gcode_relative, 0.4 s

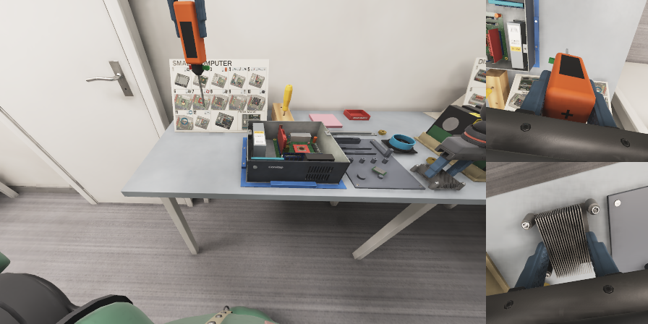R 582 -543 31, 0 0 -100, -12 99 0, 48. L 581 192 373, 0 -1 -100, 1 100 -1, 42. Base. Camera 141 10 394, 74 11 -66, 15 -99 0

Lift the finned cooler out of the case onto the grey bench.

T1 G91 G1 X-0.4 Y-0.6 Z-4.0 A0.0 B0.0 C0.0 S61.4
T2 G91 G1 X-0.2 Y0.0 Z0.1 A0.0 B0.0 C0.0 S31.5
